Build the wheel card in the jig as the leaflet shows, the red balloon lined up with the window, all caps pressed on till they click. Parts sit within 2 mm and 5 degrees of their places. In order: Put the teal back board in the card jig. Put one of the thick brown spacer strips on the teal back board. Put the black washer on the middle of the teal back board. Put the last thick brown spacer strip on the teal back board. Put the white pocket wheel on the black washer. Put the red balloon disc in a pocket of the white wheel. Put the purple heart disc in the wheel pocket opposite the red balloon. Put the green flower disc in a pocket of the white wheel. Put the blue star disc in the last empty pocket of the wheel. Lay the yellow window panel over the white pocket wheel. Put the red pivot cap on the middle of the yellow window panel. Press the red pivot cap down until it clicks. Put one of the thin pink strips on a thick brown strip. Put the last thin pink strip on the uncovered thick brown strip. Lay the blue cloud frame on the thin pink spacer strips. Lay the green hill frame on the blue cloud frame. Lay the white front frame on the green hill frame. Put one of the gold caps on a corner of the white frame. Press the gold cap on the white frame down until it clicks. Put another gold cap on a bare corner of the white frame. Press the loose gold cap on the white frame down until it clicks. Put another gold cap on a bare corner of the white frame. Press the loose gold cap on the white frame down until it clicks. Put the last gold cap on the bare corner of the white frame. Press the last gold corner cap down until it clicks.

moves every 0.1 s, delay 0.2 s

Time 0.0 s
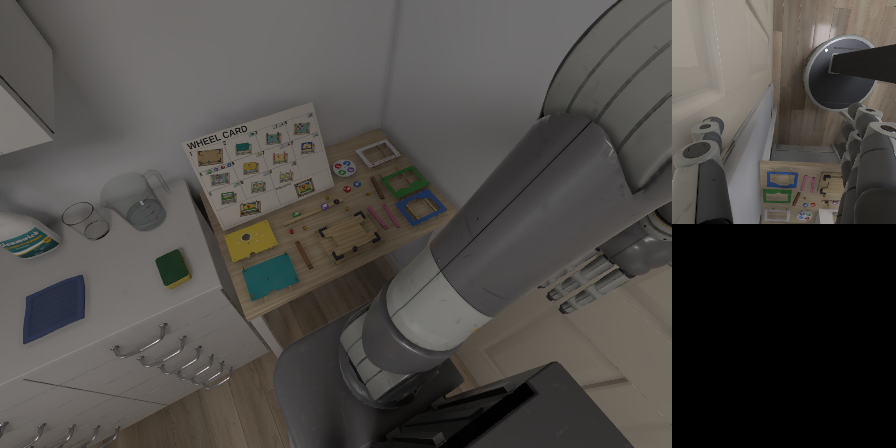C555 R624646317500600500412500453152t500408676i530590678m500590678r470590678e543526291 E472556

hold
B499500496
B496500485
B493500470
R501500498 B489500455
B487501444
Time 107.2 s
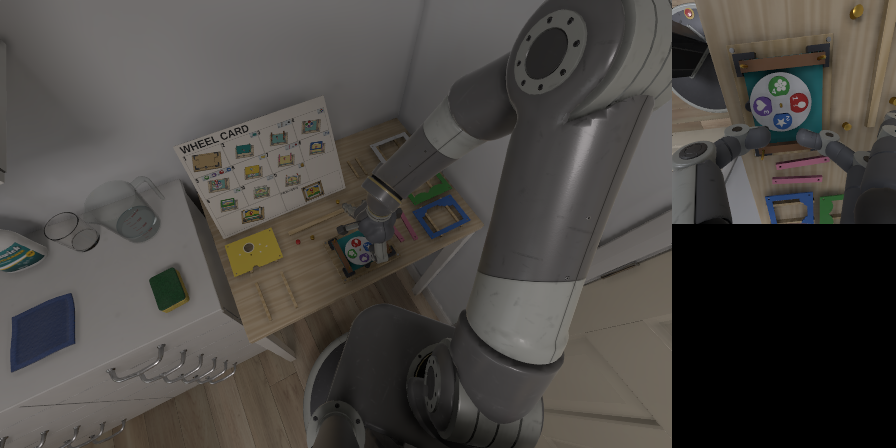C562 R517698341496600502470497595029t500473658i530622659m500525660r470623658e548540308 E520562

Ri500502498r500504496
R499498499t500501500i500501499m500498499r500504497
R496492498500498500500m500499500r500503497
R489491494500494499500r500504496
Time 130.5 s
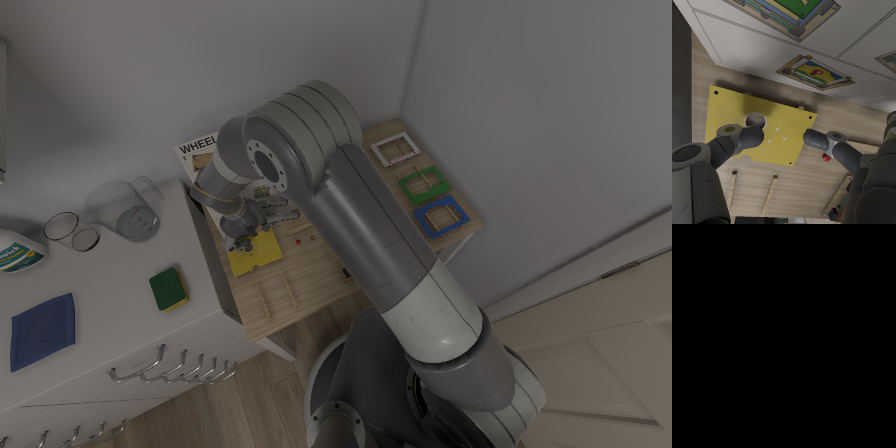C562 R436706348508599507577489563045t500464658i530625657m500533660r470625657e484563307 E520562

R500508499
R502503499
R503500498
R504499496
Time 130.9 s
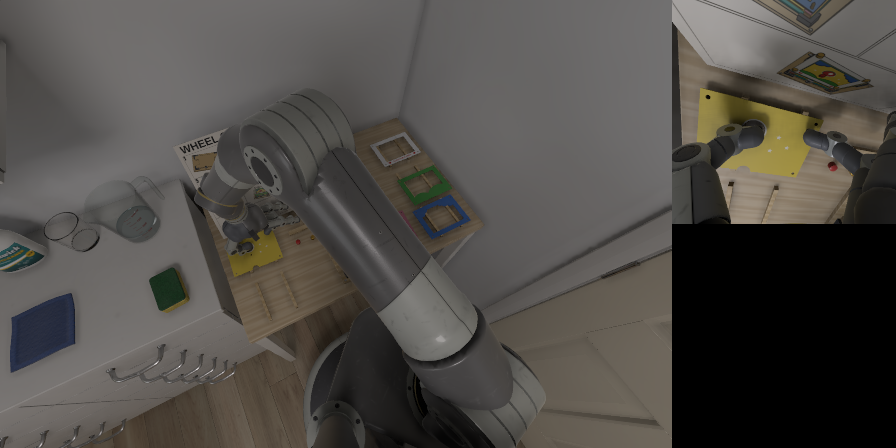C562 R436710347508599507577489563045t500464658i530625657m500533660r470625657e483565308 E520562

R506500494
R507500493
R507500493
R507499493
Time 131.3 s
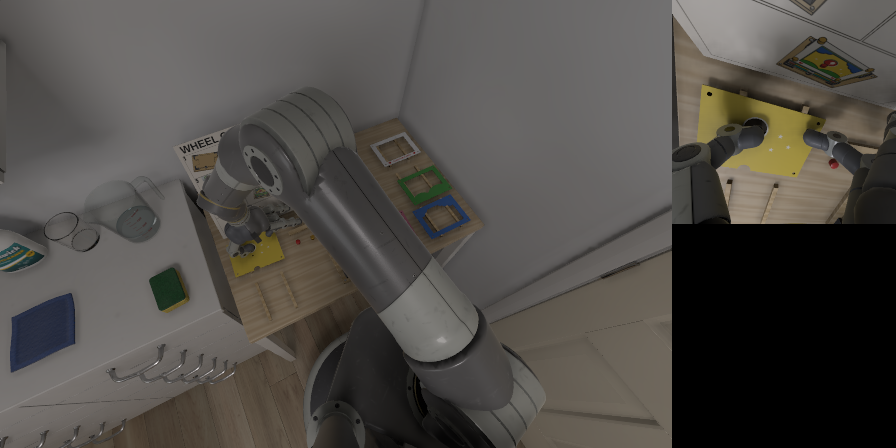C562 R438710345508599507577489563045t500464658i530625657m500533660r470625657e483564307 E520562

R506499494
R505500496
R503500498
R500498500
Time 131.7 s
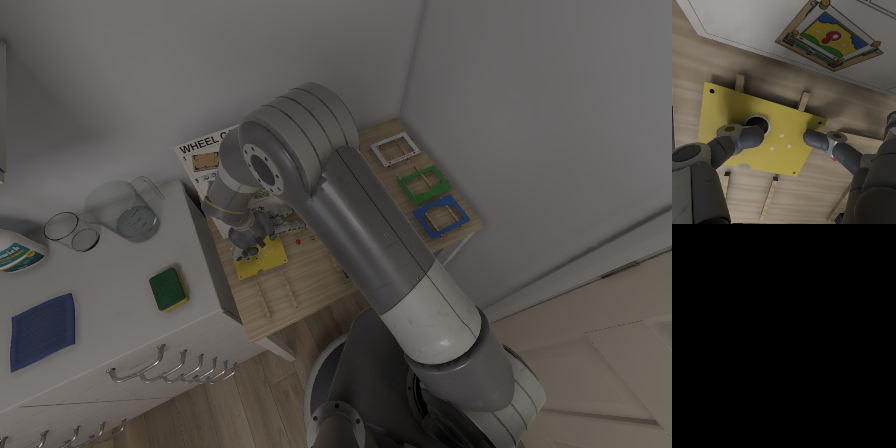C562 R441710342508599507577489563045t500464658i530625657m500533660r470625657e484562306 E520562

R498494501
R499486501e507492499
R500477499500497500500e511486497
R499470494499488500500e515481495
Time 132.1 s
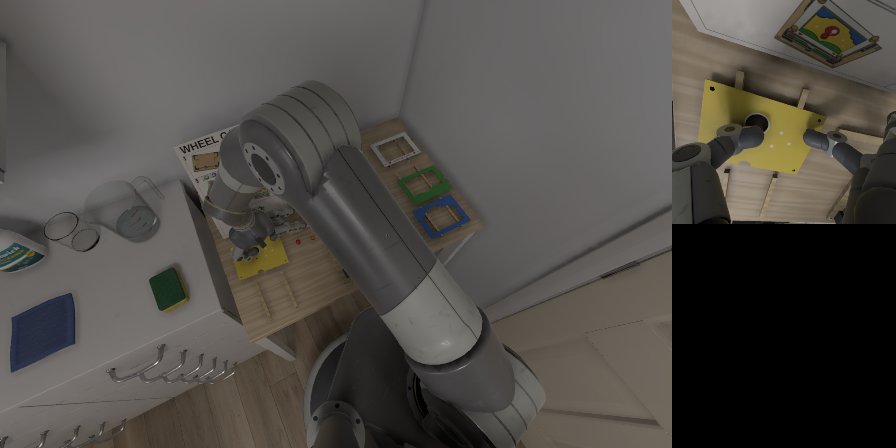C562 R440708342508599507577489563045t500464658i530625657m500533660r470625657e486560305 E520562

R497469489498477500500
R497479486497467500500
R497491485496461500500
R497498485496459500500
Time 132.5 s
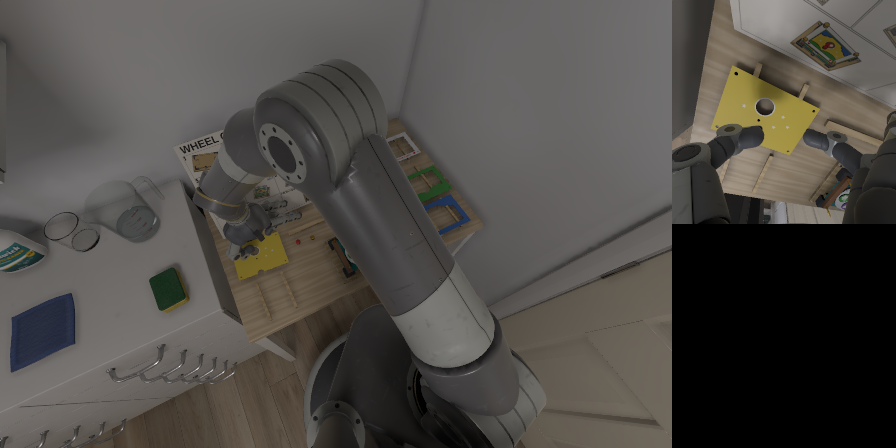C562 R439695339505600507552491585045t500464658i530625657m500533660r470625657e493552304 E520562

R497500486497459501500
R497502485498460501500
R497507486498464501500
R498516488499472501500
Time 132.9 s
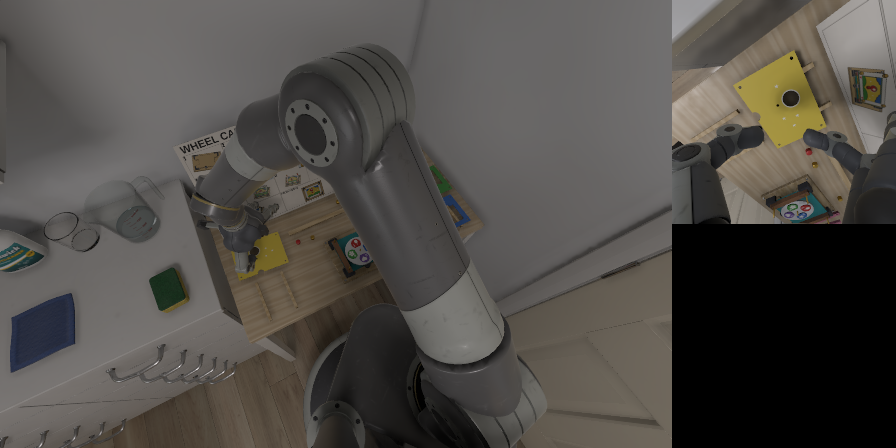C562 R438695333502600505499495600045t500464658i530625657m500533660r470625657e498551306 E520562

R498523492499480501500
R499523494499490500500
R500518498500497500500
R500509499
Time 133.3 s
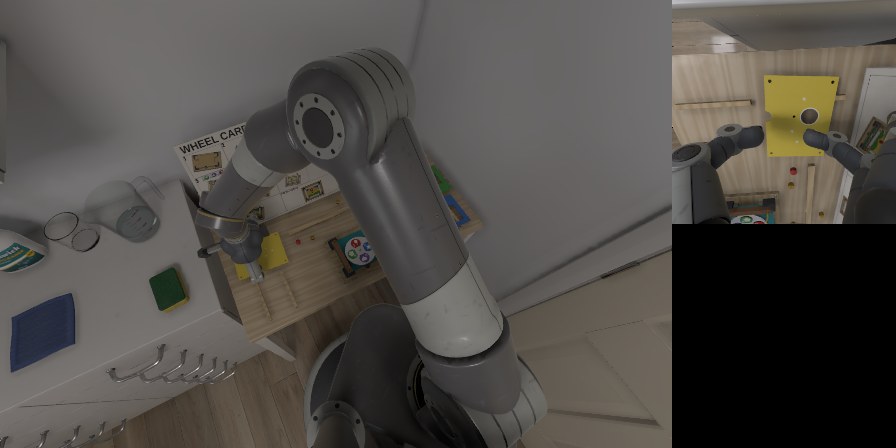C562 R437703328499600503460496592045t500464658i530625657m500533660r470625657e496556310 E520562

R501503500
hold
hold
R500489500e508495500
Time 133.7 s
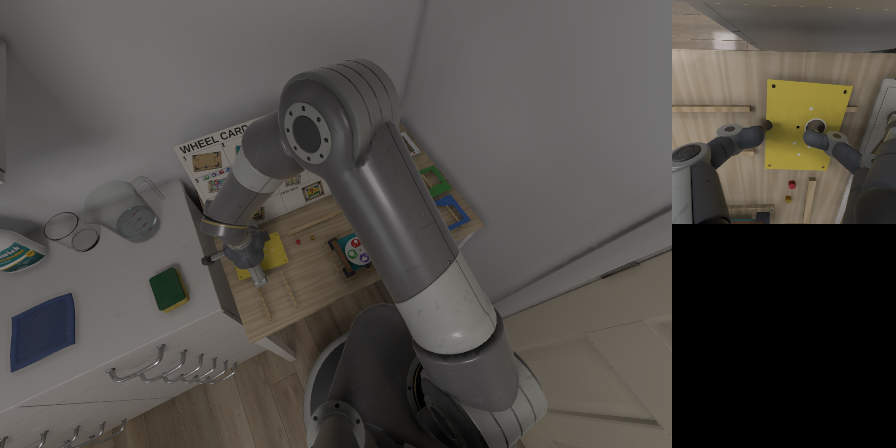C562 R437706328499600504459496591045t500464658i530625657m500533660r470625657e494558311 E520562

R500479501500503500500
R502477507500514500500
R503481512500525499500
R503489515501534499500
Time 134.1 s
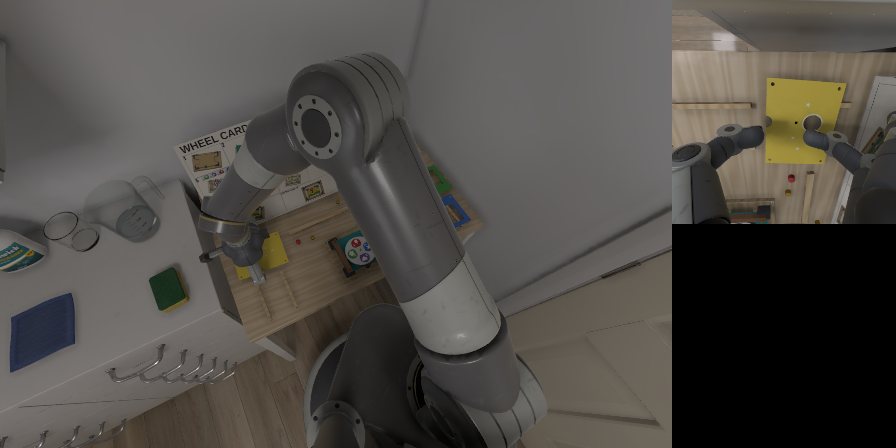C562 R437699329499600504468496595045t500464658i530625657m500533660r470625657e498553309 E520562

R503496516502539499500
R503499516502541499500
R503500516502541499500
R503501516503538499500
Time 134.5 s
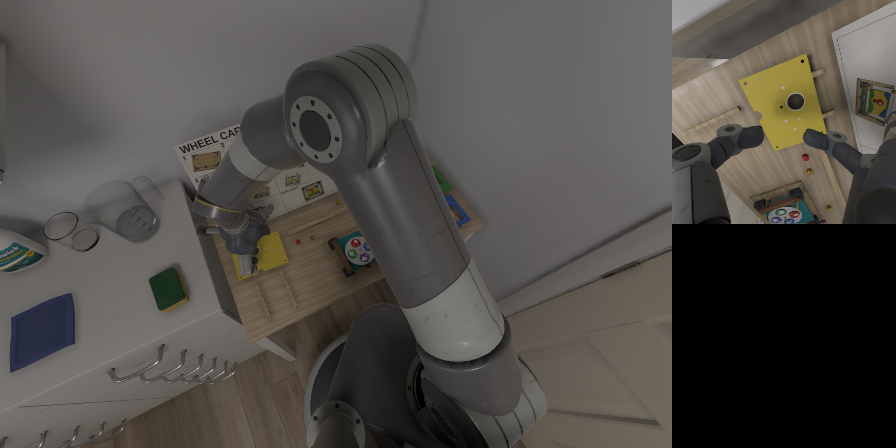C562 R439696336503600505526494597045t500464658i530625657m500533660r470625657e495552306 E520562

R504502515503535499500
R503507513503529499500
R502513511503522500500e490510503
R502517506502513500500
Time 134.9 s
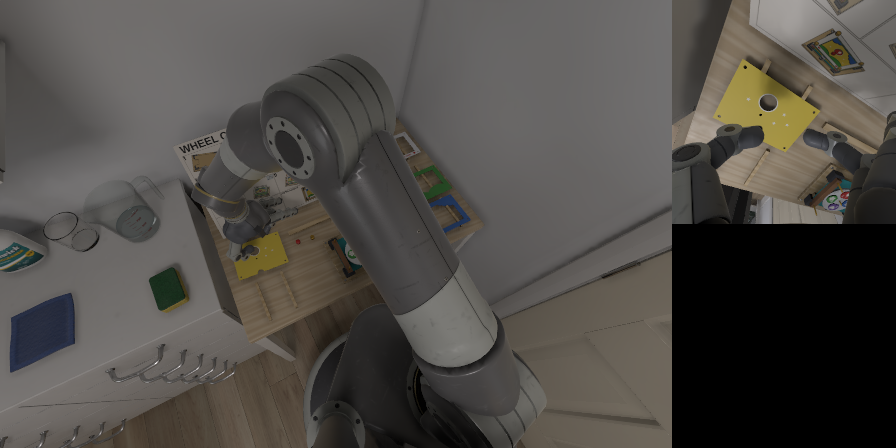C562 R440698343508600506572490569045t500464658i530625657m500533660r470625657e490554304 E520562

R502516503
R500510500
R500503500
hold
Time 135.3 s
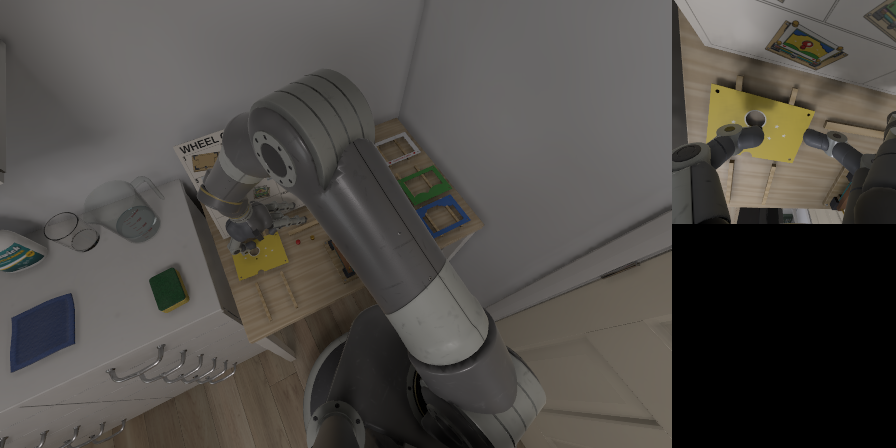C562 R441704344509599506579489560045t500464658i530625657m500533660r470625657e487559306 E520562

hold
R500508500
R499516499
R499515499
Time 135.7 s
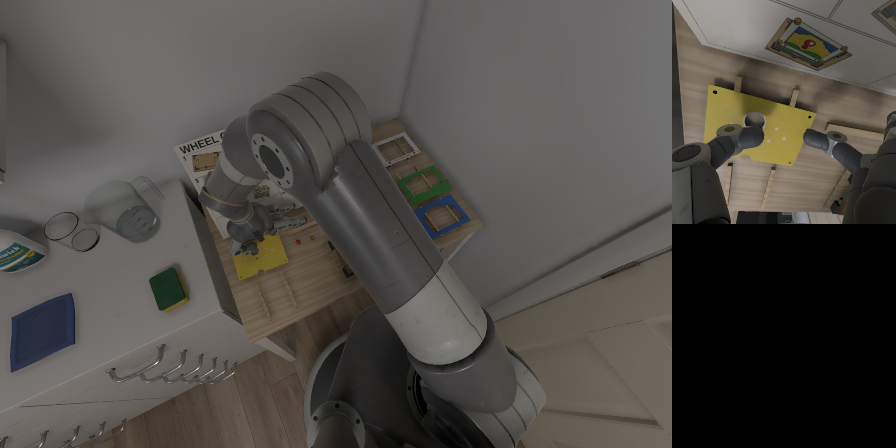C562 R441705345509599507579489560045t500464658i530625657m500533660r470625657e486560306 E520562

R500508500
R501503499
R501501498
R501500496
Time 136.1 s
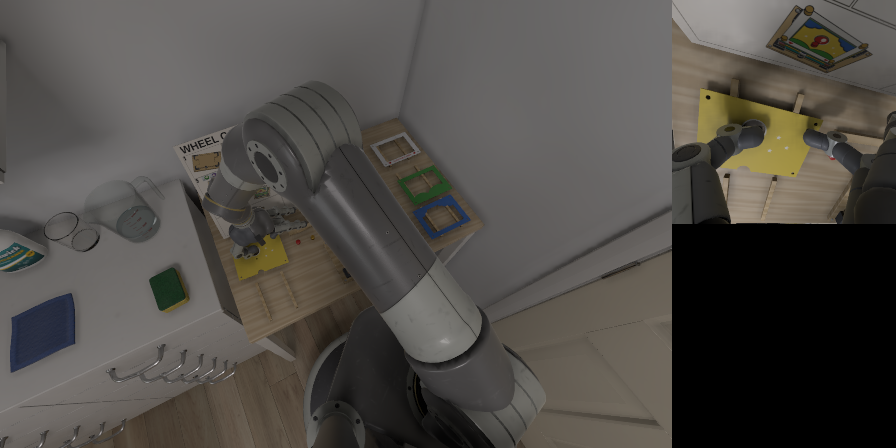C562 R441710344509599507579489560045t500464658i530625657m500533660r470625657e484563307 E520562

R502500494
R502500493
R501500494
R501499496
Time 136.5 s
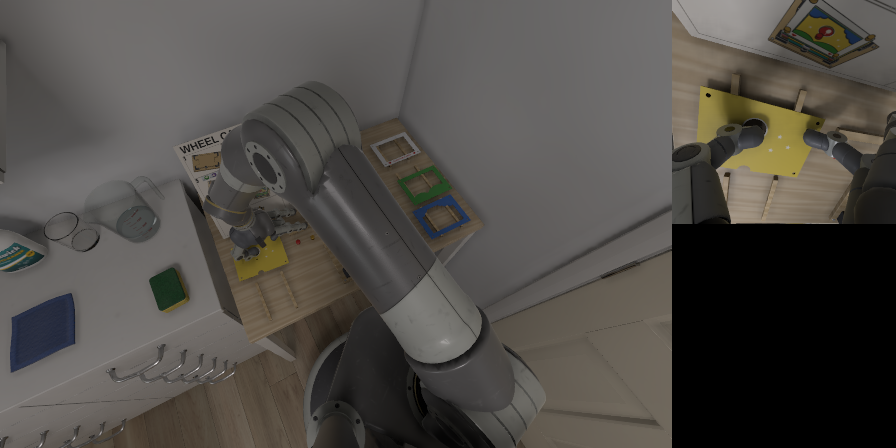C562 R441710342509599507579489560045t500464658i530625657m500533660r470625657e484562306 E520562

R501499498
R500498500
R500495502
R500487502
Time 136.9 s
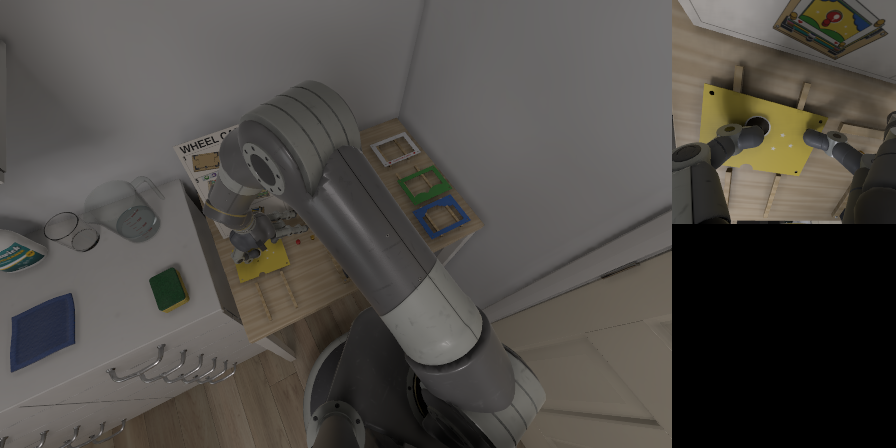C562 R441710341509599507579489560045t500464658i530625657m500533660r470625657e484561305 E520562

R500479499500498500500
R499476494499488500500
R497478489497477500500
R497486486497468500500
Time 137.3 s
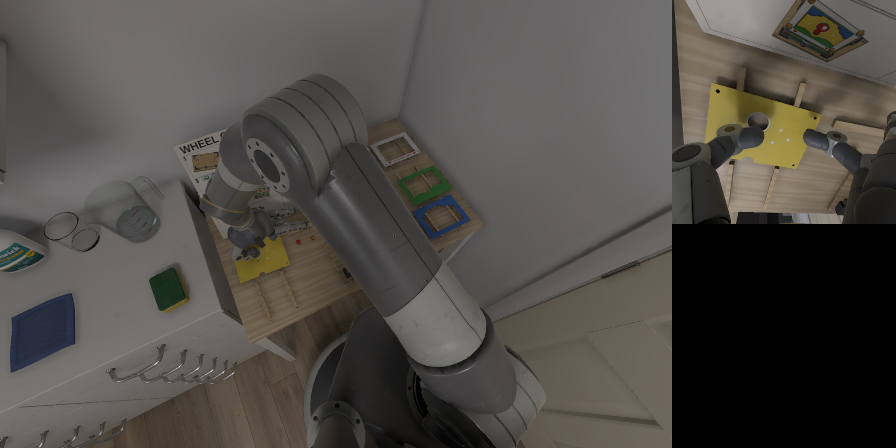C562 R441703341508599507577489563045t500464658i530625657m500533660r470625657e488556303 E520562

R497495486497462500500
R496499486497459501500
R497501486497459501500e514501512
R497501486497462501500
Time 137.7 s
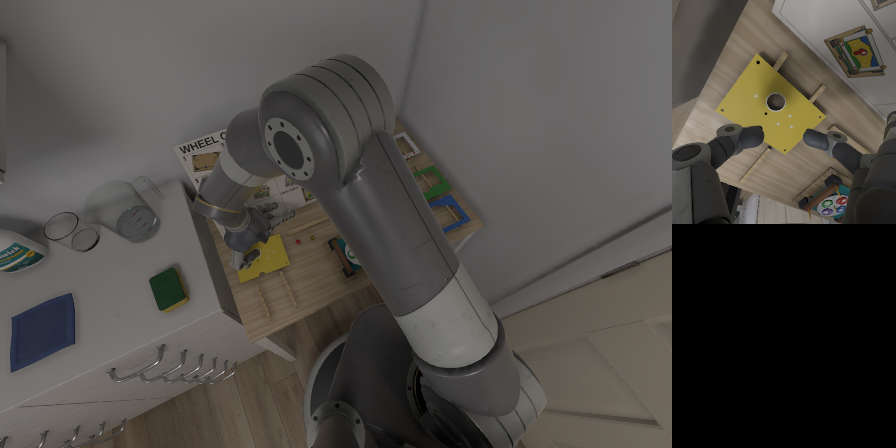C562 R439698334504600506527493596045t500464658i530625657m500533660r470625657e493552305 E520562

R498502487498466501500
R497507488499472501500
R498513489499478501500
R499517494499487500500
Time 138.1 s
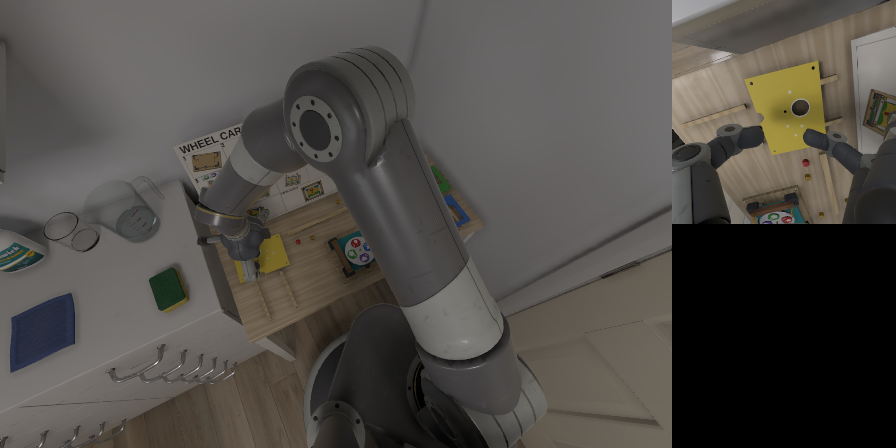C562 R438699329500600504479496598045t500464658i530625657m500533660r470625657e497553308 E520562

R500516498500495500500
R499510500
hold
hold
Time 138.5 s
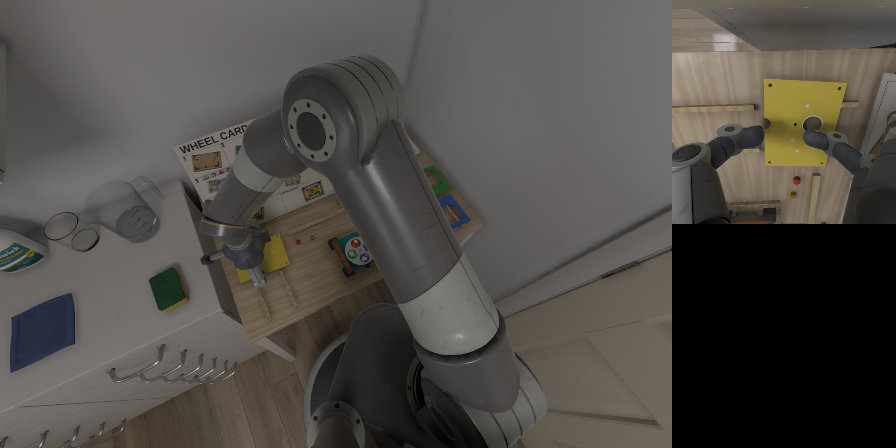C562 R437706326499600504462496592045t500464658i530625657m500533660r470625657e495557310 E520562

hold
R502505501500501500500t500497504m500504503
R503510503
R502511502t500497503m500503503
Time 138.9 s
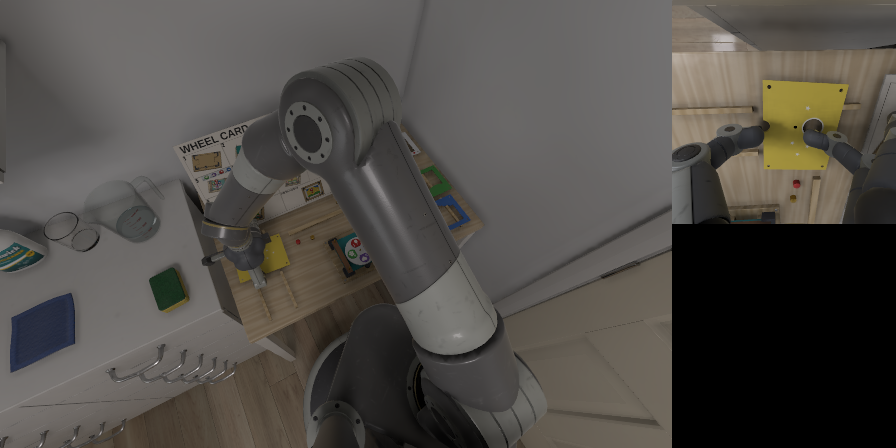C562 R438707327499600504463496593046t500464658i530625657m500534661r470625657e494558311 E520562

R500510500
R500506499
hold
hold
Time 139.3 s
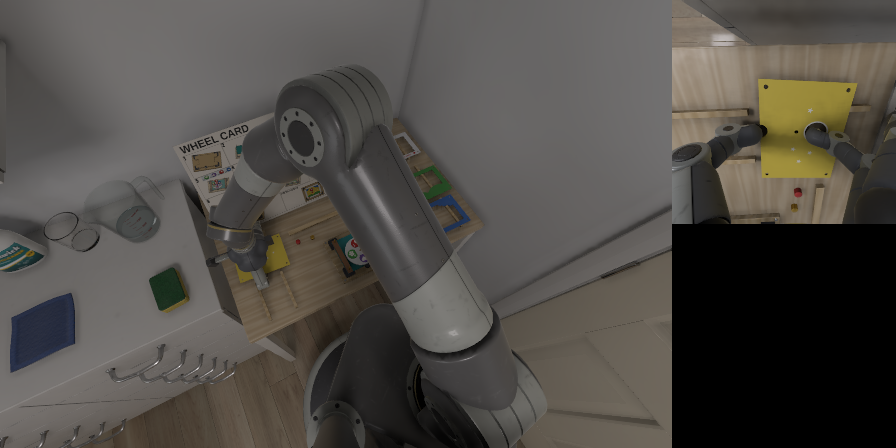C562 R438711327499600504463496593052t500461661i530625657m500537664r470625657e493560312 E520562

hold
R501501500t500505496m500496496
Rt500506496m500495496
Rt500505497m500495497
R500500500m500496499
Rm500495500
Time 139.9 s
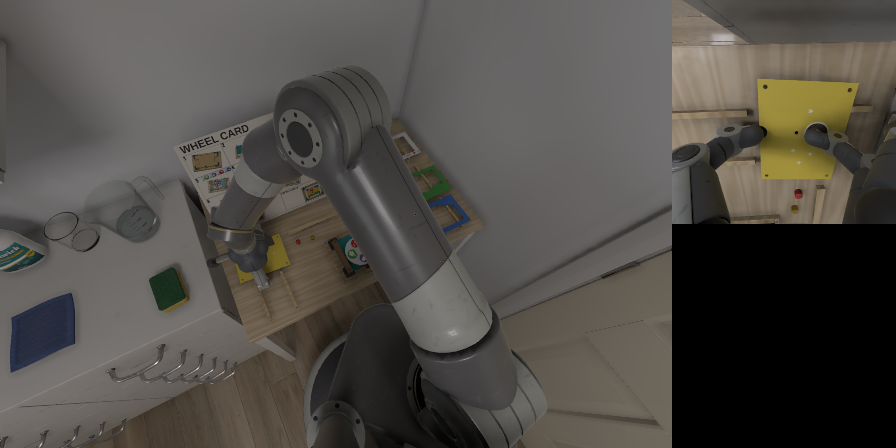C562 R438712327499600504463496593044t500466658i530625657m500533660r470625657e493560312 E520562

Rm500495500
Rt500497502m500499500
Rt500498502i500496504m500498499r500496504
Ri500493506r500493506
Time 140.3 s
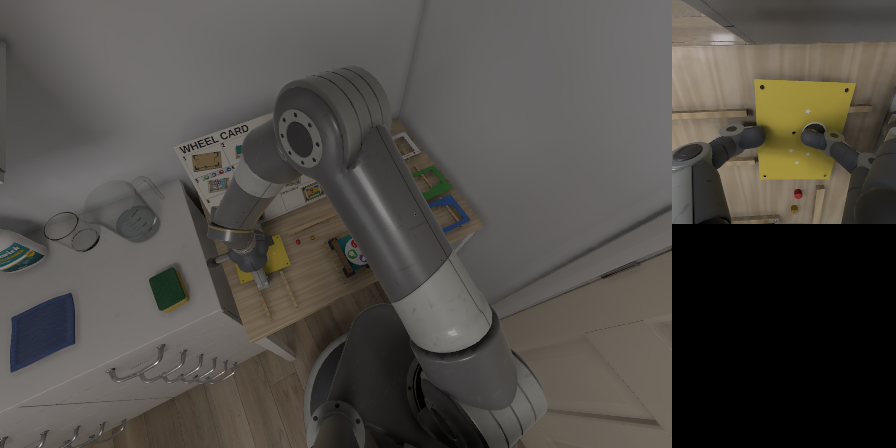C562 R438711327499600504463496593041t500466658i530625657m500530660r470625657e493560312 E520562

R500500500t500503499i500493506m500495499r500493506
R500498500r500495504
R500496500i500495503r500494504
R500490500i500496503m500496499r500495504
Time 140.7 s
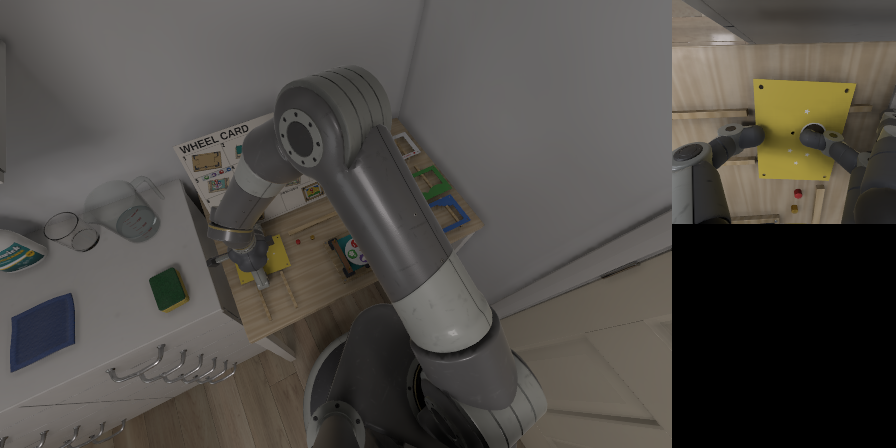C562 R438711327499600504463496593039t500466658i530618663m500528660r470618662e493560312 E520562

R502484500i500495503r500495504
R509476500i500496503r500496503
R517471501r500498501
R533475504499499500500
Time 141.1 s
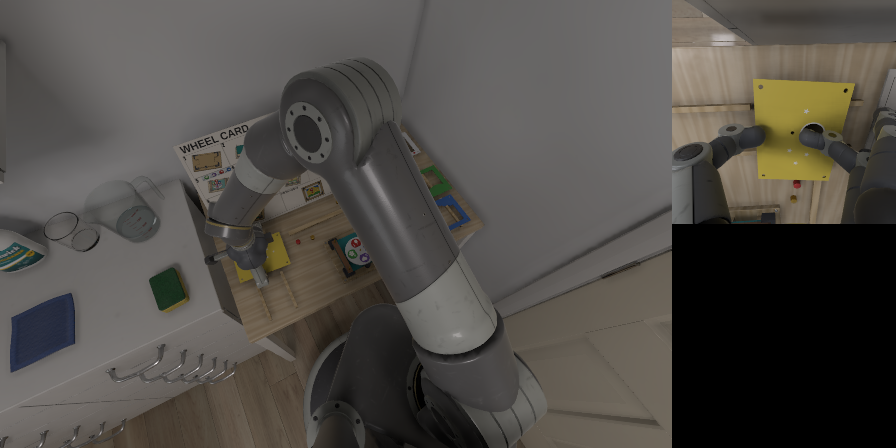C562 R441702327499600504463496593039t500466658i530612667m500528660r470612667e497555310 E520562

R547483505499499500500r500499500
R555491506500499500500e537481499
R558496506500498500500e536485500
R558499506
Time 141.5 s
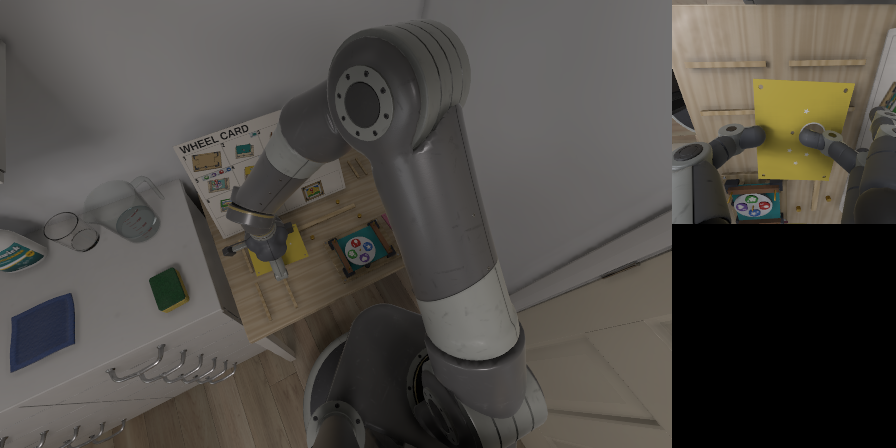C562 R458696329498600504461496592039t500466658i530611668m500528660r470610668e511545308 E520562

R557500506499498499500
R558501506
R558501506500499499500
R554500506500498500500
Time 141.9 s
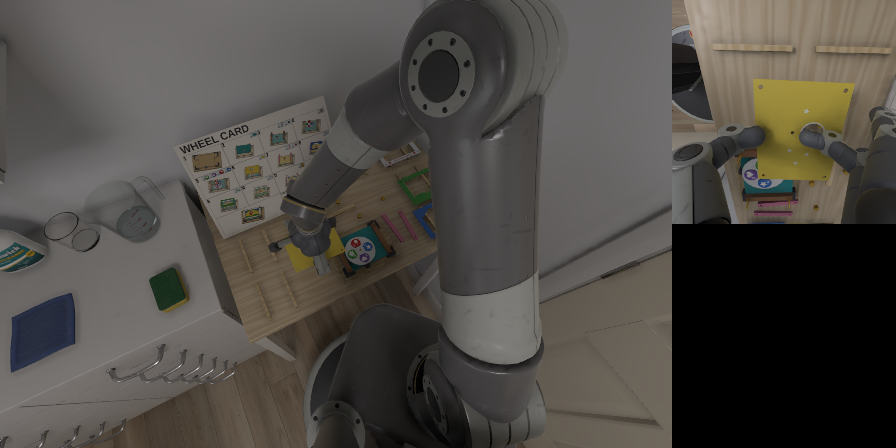C562 R484696332498600503459496591039t500466658i530611668m500528660r470610668e526540307 E520562

R549500505
R542501504500499499500
R533502503
R521507502
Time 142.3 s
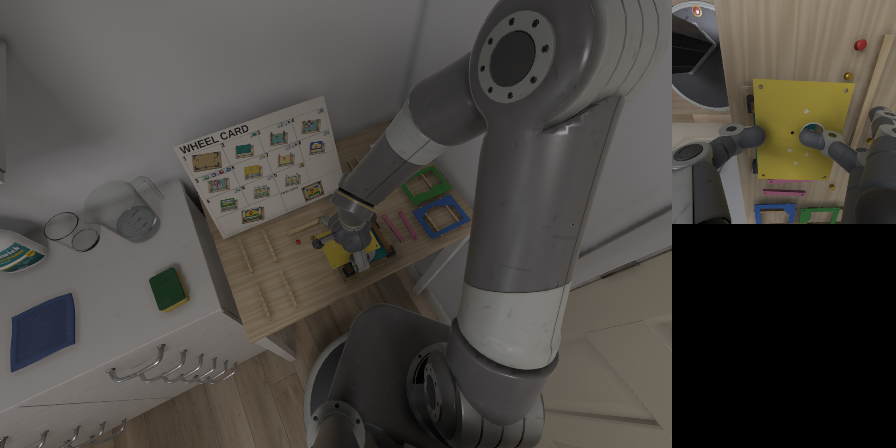C562 R506696334498600503456496590039t500466658i530611668m500528660r470610668e538537305 E520562

R512511502
R504508501
hold
hold
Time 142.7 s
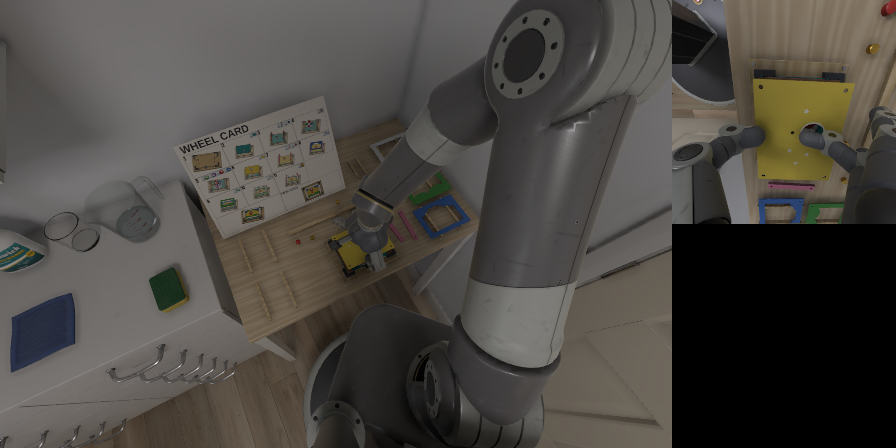C562 R513700335499600503456496590039t500466658i530611668m500528660r470610668e540539307 E520562

hold
R500502500498500500500
R500505501497500499500
R500507501
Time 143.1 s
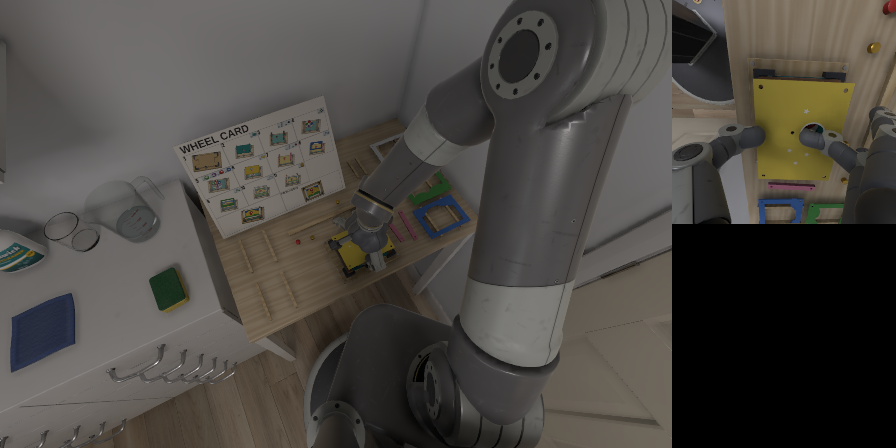C562 R513700335499600502456498590039t500466658i530611668m500528660r470610668e541539308 E520562

R500508500
R500508500
R500508500
R500508500
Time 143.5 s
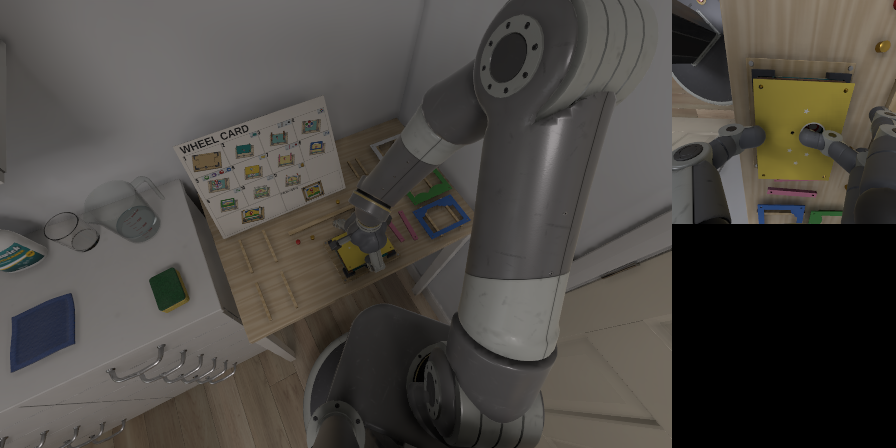C562 R513704335500600501456499590039t500466658i530611668m500528660r470610668e540542311 E520562

R500507500
R500504500
hold
R500500500
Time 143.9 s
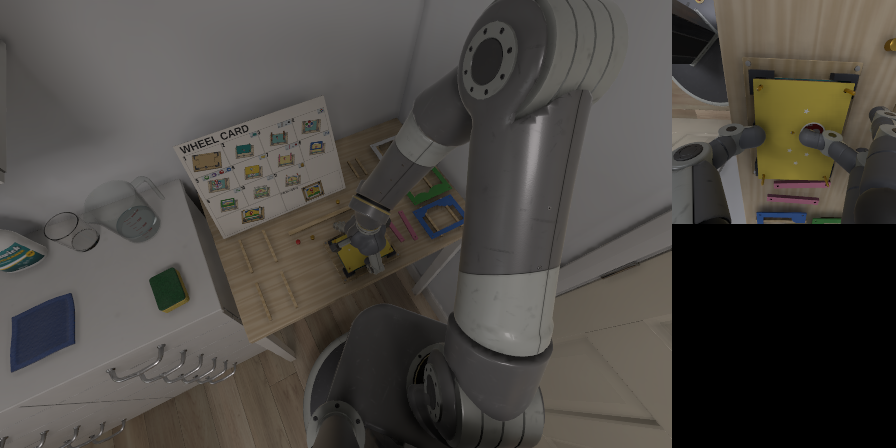C562 R513706335500600501456499590039t500466658i530611668m500528660r470610668e537544313 E520562

hold
Rt500501500
R501500499m500499500
Rt500499500m500501500
R501499498t500498500m500503500
R501498498t500496500m500504500
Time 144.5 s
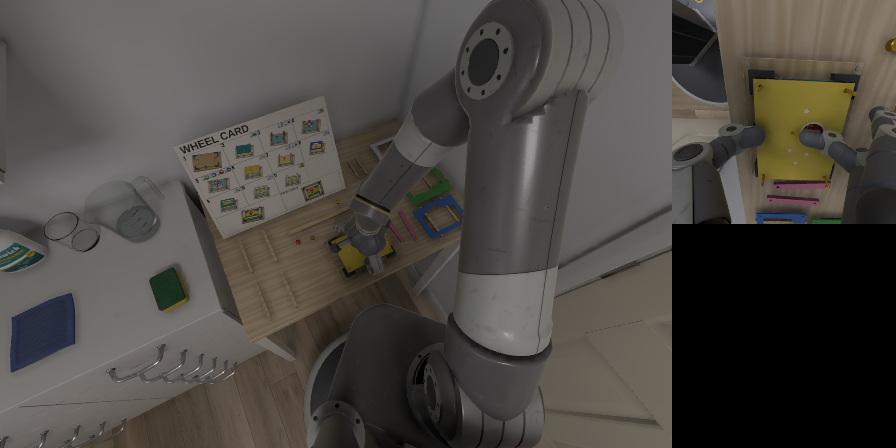C562 R513707335500600501456499590039t500466658i530611668m500528660r470610668e537544313 E520562

R501497499t500495502m500505500
R500496499t500495503i500507495m500508504r500507495
R500494500t500498502i500510493r500510493
R500493500i500511492m500504503r500511492
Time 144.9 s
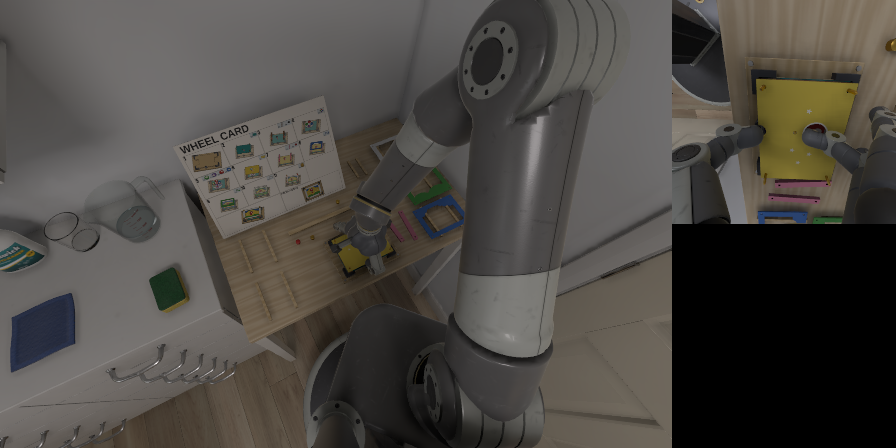C562 R513705334500600501456499590049t500462660i530612667m500534661r470611667e538543312 E520562

Ri500508494m500500501r500508494
Ri500504496r500505496
R500500500r500503497
Rt500500501i500502498r500502498
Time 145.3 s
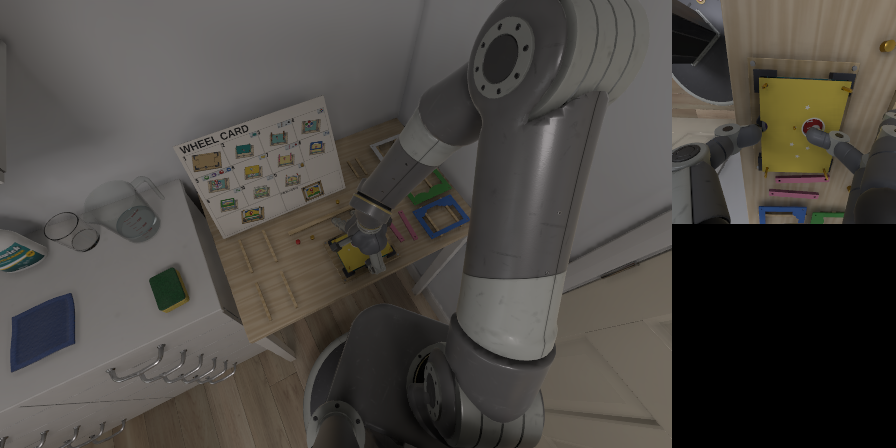C562 R513704334500600501456499590053t500461661i530623659m500537664r470623658e539542311 E520562

R500498500t500503498m500496496
R499490500t500512497m500488496
R495482501500503500500e513491489
R481483504500513500500m500491499e501494492
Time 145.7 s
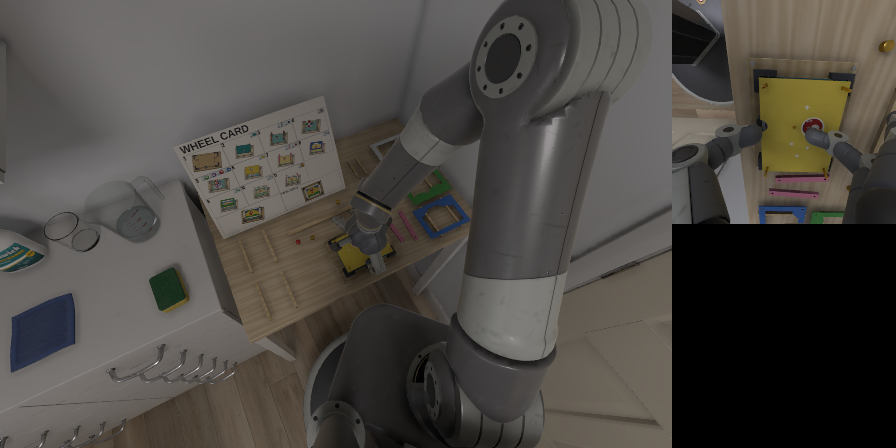C562 R513702334500600501456499590046t500464660i530625657m500533662r470624657e540540309 E520562

R466489509500524500500m500494499e483499498
R453495512499534500500t500505500m500494500e470504503
R449499513499541501500t500505500m500495500
R449500513500544501500t500503500m500495500
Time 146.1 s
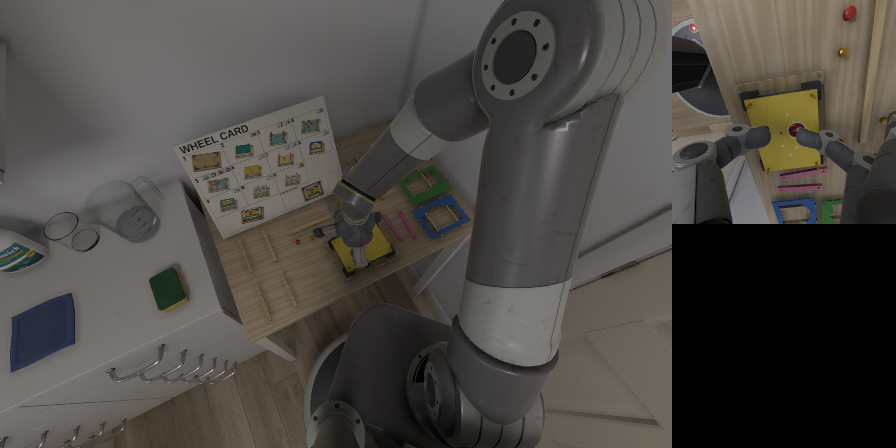C562 R496696339500600500498500600025t500474658i530625657m500522660r470624657e535539308 E520562

R450500513500543500500t500503500
R451501512500540500500t500503500
R455503511501536500500t500500499m500498499
R465512509501526500500t500503498i500496503m500493497r500497503
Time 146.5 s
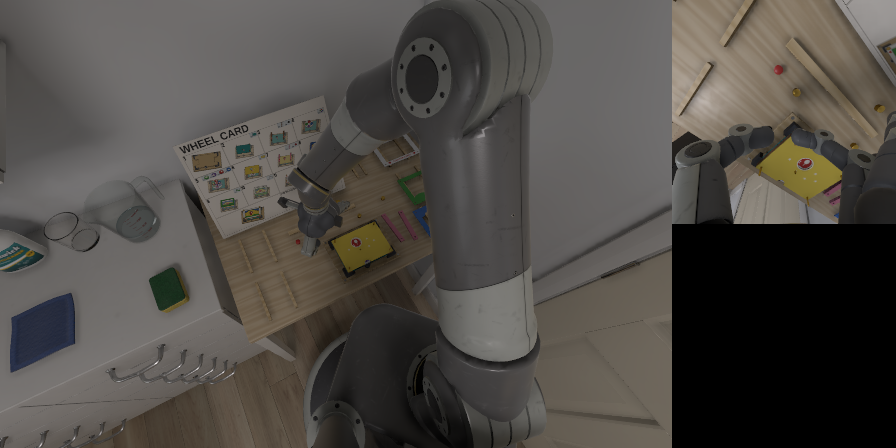C562 R477696344500600500553500585018t500477658i530625657m500519660r470624657e517544309 E520562

R476520506501515501500t500500499i500500501m500498499r500501500
R488521504500507501500t500503499i500497503m500496498r500496503
R497517502t500501501i500503498m500504502r500501499
R500510499501501500500r500501498
